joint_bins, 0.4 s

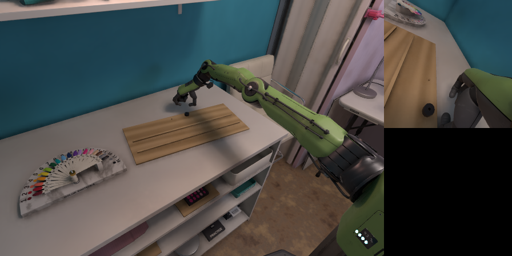R joints -55 99 19 60 113, 307 -799 45, 2 -1 -100, 95 -30 2, 20, tips 17 22 107, 17 71 108, 6 43 74, -10 40 66. Torso joints 557. Base. Camera 574 69 659, -26 -73 -64, -95 30 4

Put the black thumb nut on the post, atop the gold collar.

131 127 130 136 117 53 128 128 128 128 128 128 128 128 128 128 128 128 128 128 128 128
